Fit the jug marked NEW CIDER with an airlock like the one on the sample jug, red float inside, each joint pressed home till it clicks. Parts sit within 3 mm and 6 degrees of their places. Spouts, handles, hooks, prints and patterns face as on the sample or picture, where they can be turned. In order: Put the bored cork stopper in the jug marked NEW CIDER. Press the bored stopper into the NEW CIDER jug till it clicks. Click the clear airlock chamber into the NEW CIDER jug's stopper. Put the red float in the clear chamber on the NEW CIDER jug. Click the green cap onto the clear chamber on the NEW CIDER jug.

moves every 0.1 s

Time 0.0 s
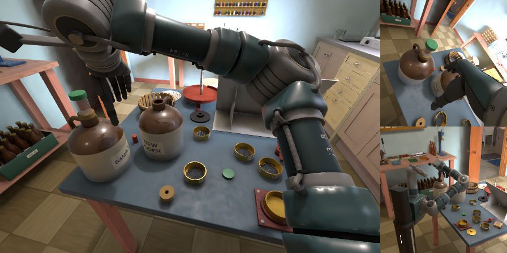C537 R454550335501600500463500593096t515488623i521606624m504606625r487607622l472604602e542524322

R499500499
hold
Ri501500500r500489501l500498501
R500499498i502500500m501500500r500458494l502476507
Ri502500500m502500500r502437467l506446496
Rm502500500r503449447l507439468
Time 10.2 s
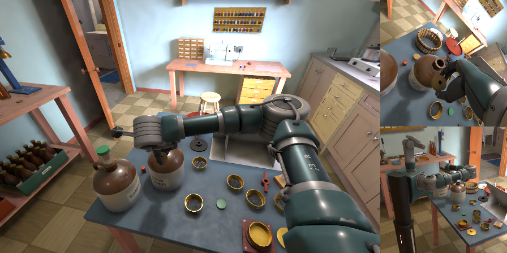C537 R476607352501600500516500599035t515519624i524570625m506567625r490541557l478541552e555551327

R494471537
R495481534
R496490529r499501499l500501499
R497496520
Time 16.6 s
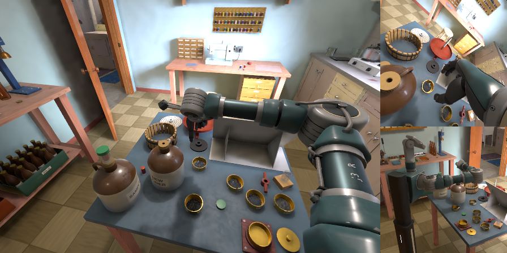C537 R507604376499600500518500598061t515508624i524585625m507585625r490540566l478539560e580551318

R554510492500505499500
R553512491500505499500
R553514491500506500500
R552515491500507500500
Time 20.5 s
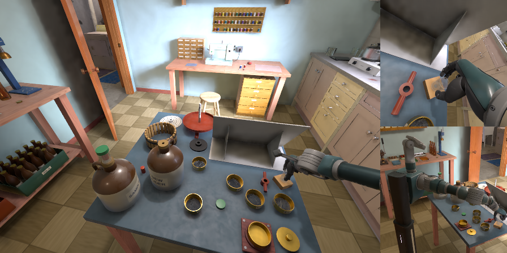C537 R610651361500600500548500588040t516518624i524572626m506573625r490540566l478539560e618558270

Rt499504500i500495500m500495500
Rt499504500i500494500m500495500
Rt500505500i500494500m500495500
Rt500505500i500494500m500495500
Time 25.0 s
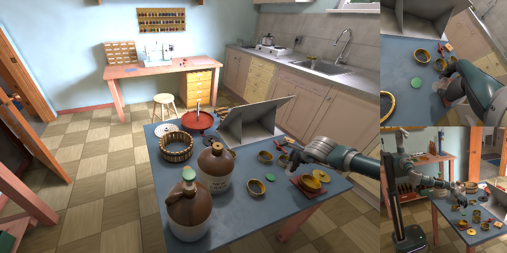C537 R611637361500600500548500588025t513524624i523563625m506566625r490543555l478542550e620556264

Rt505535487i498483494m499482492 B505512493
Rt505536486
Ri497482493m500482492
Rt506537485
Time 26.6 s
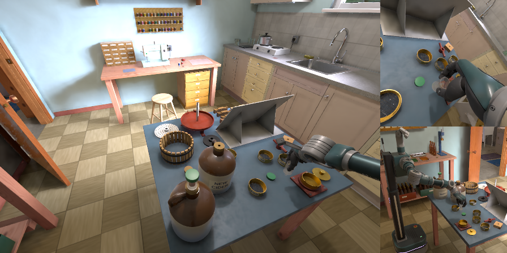C537 R607636362500600500548500588024t516525624i524563625m505565625r490543555l478542550e620556265

R465478506
R459472506t504540482m501480490
R457467506
R457466506
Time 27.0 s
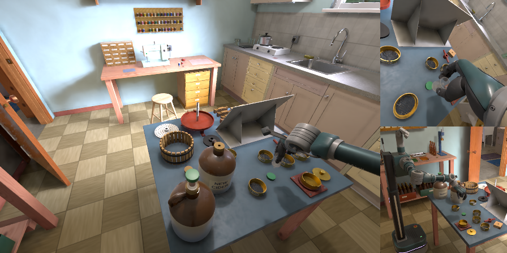C537 R592625365500600501548500588024t516525624i524563625m507566625r490543555l478542550e618557270

R458465505
R458464504
R458463502
R458464501
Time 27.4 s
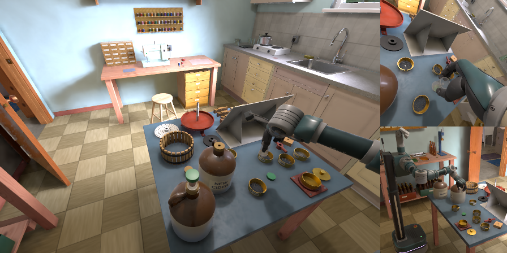C537 R575610367500600501548499588024t515525624i524563625m508566625r490543555l478542550e615558278

R458465501
R456466501499499500500
R454469500
R452472499
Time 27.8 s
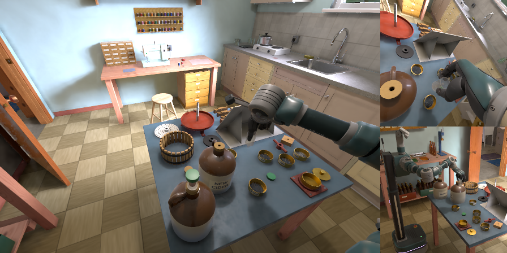C537 R557597367500600500548500588024t515525624i524563625m508566625r490543555l478542550e609558291

R453478498
R454484497
R460491497e477491524
R467496497e481491519
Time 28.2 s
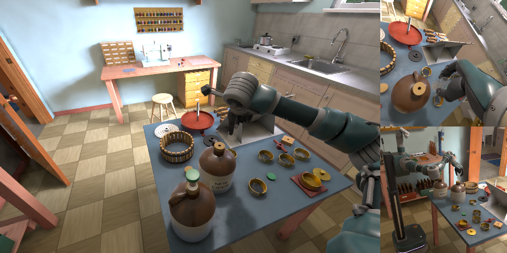C537 R539590367500600500547500588024t515525624i524563625m508566625r490543555l478542550e599556303

R476499498e486493513
R485501498e491498508
R492500498e497501503
hold
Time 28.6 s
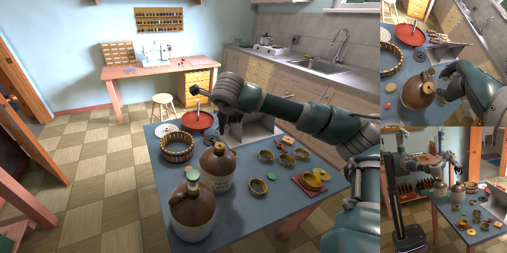C537 R532590367500600500548500588024t515525624i524563625m508566625r490543555l478542550e595554307

hold
hold
R497504500500500501500
R496509501500500502500
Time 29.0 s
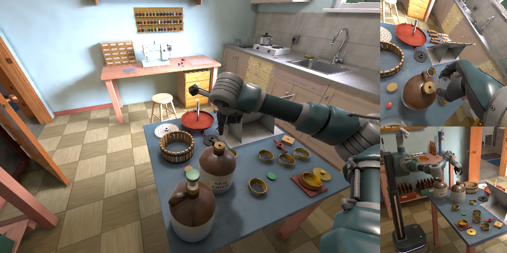C537 R531591367499600500548500588024t515525624i524563625m508566625r490543555l478542550e594554308

R496510501
R497509500501500501500
R498509499501500501500
R499510499
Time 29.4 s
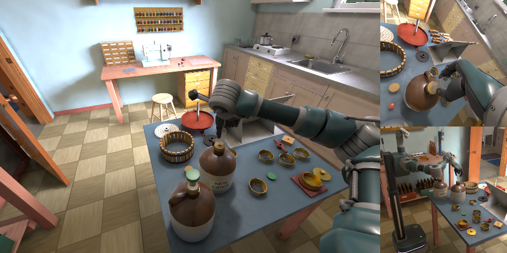C537 R531595367497600501548501588024t515525624i524563625m508566625r490543555l478542550e594555308

R500509499
R499509499
R499509498
R499510498
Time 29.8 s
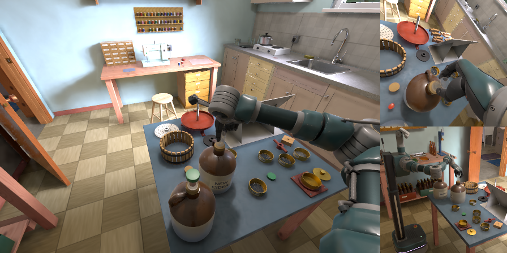C537 R531599367497600501547501588024t515525624i524563625m508566625r490543555l478542550e595557307

R500510499
R500510499
R500512499
R500515499
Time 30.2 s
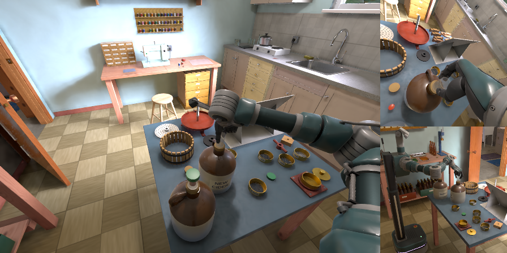C537 R531601368497600502547500588024t515524624i524562625m508565624r490543555l478542550e595558308

R500518499t505542482m498482492
R500521499
R500522499
hold
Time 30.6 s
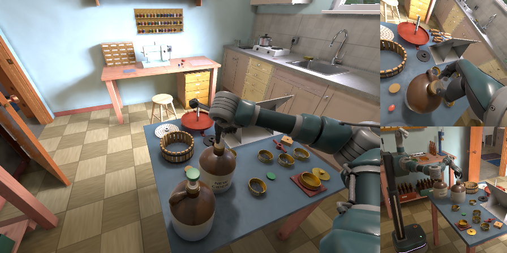C537 R531602369496600503547499588024t515524624i524561625m507565623r490543555l478542550e595558309

hold
R500523499
R500525499
hold
hold
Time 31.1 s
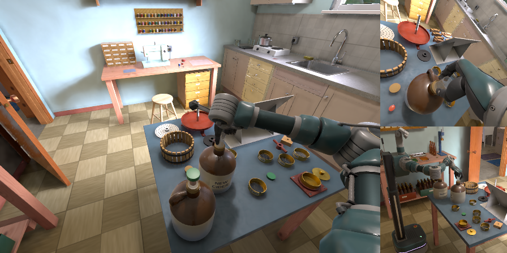C537 R530604369496600503547499588023t516524624i524560624m507564623r490543555l478542550e595559309

hold
R501521498
R501523498
R501524498
hold
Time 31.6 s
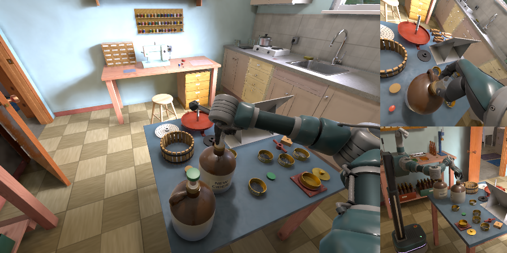C537 R530605370496600503547499588023t516524624i524560624m507565623r490543555l478542550e595559309

hold
hold
R501509498
R501499497
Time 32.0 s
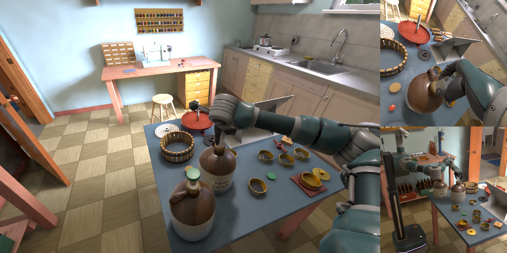C537 R531604369496600502547500588023t516524624i524560624m507565623r490543555l478542550e595559308

R501498498
hold
R501499497
hold
hold
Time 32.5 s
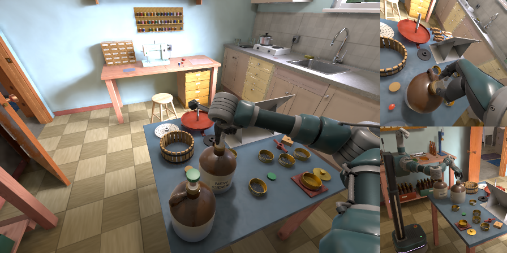C537 R530603368497600501547500588023t516524624i524560625m507565624r490543555l478542550e595558307

R501498498
R501497498
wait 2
R502498498500501500500t501522494i498491497m499490497
R502499498t500499500i500499500m500499500
Ri500501500m500501500
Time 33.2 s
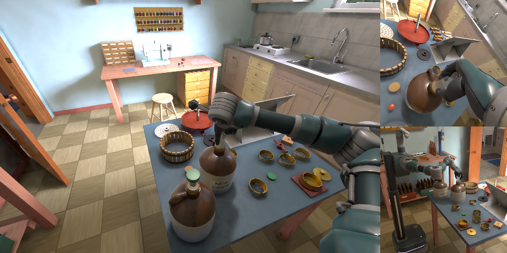C537 R531603367497600501548500588026t517522625i524561625m507566624r490543555l478542550e595558307

R501498498t500499500i500501500m500502500
R500493498t500499500i500502500m500502500
R500486498i500502500m500503500
R499476498t499495499i500511499m500508500r500499504l501498503
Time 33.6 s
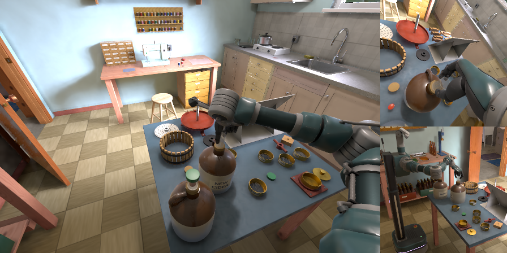C537 R531600367497600501548501588032t517520625i525565625m507569624r490543555l478542550e595558307

R496470498500501500500t498491499i500518499m500512500l500499503
R487472497499504500500t498494500i499514500m500509501r500498507l501498506
R477477497499508500500t499498500i499506500m499504500r500499504l500499503
R467478496498513499500m499500500r500500502l501498503e465486525
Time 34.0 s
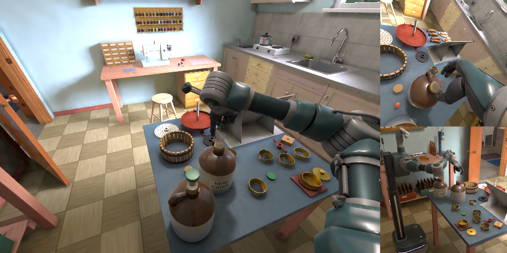C537 R524589367497600500555502584051t515514624i524580625m506579625r490541562l478540556e589554312

R462477495498516499500i500499500r500500502l501499503e459475525
R460477494498518499500e455468522
R461480494498519500500r500500502e455467517
R462484494498519500500r500500502l500500501e454465512
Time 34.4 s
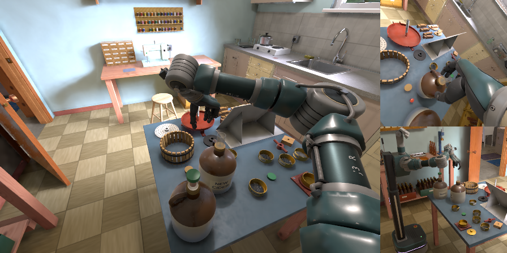C537 R509581365498600498574503567049t515514624i524579625m506579625r490541564l479539559e571543321

R463488495498519500500e453465508
R464494494498519500500e453469505
R465501494498519500500e454476503
R469511493498519500500e458485502
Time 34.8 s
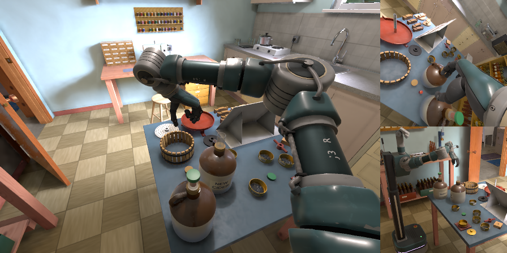C537 R495580363497600496590504544049t515514624i524579625m506579625r490541565l478539559e552530323

R474519494498519500500e462492502
R482526494498519500500e468496501
R488530494498519500500e473498500
R494532494498519500500e478500500
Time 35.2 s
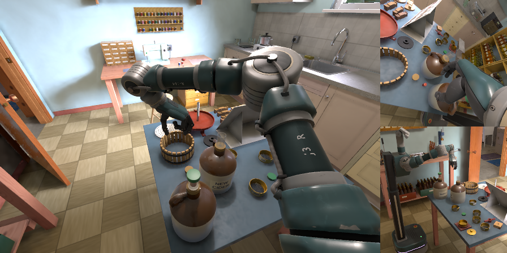C537 R488591361497600494598504518049t515514624i524579625m506579625r490541565l478539559e539527323

R497532495498519500500e482507503
R500533496498519500500e488515505
R502534496498519500500e492522507
R503534496498519500500
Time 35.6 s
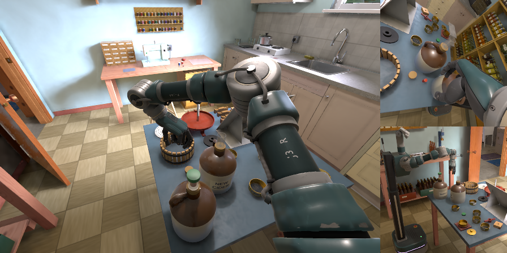C537 R488605360495600493599504490049t515514624i524579625m506579625r490541565l478539559e534532325

R504534495498518500500
R506534495498518500500
R507534496498519500500
R508536496498519499500
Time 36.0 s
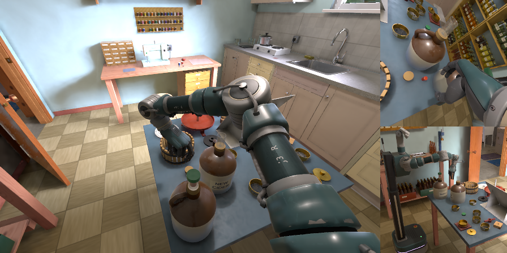C537 R491619358493599491593503464049t515514624i524579625m506579625r490541565l478539559e533542327

R509538496498519499500
R510539496498519500500
R512540496498519500500
R512542495498518500500
